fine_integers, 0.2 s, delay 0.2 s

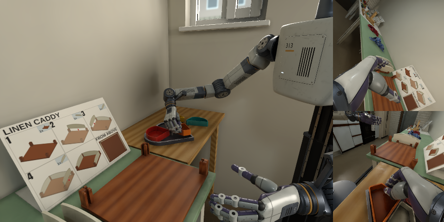R 488 -302 60, -39 30 -87, 54 84 5, 0, tips 16 41 124, 19 55 126, 4 52 125, -12 48 121, -28 50 109. L 516 272 198, 67 -74 1, -74 -66 8, 96, tips 15 12 123, 21 -106 124, 4 -106 125, -13 -107 122, -28 -104 102. Base. Camera 700 582 494, -15 -93 -33, -99 16 -2
48802,-30237,6014,-7257,-25582,-2538,0,1579,4146,12388,1924,5547,12555,363,5206,12488,-1194,4797,12130,-2779,5028,10926,51562,27211,19769,17208,-6828,16757,9600,1506,1196,12310,2111,-10564,12424,397,-10618,12530,-1257,-10691,12154,-2814,-10437,10222,0,0,0

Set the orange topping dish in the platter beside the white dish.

48810,-30235,4983,-7268,-25583,-2519,0,1901,7649,10396,1969,3286,11494,495,4182,11915,-1144,4501,11923,-2773,5025,10926,51543,27220,19776,17207,-6830,16758,9600,1505,1196,12310,2112,-10563,12425,397,-10616,12531,-1257,-10692,12153,-2815,-10436,10223,-15,-17,-5
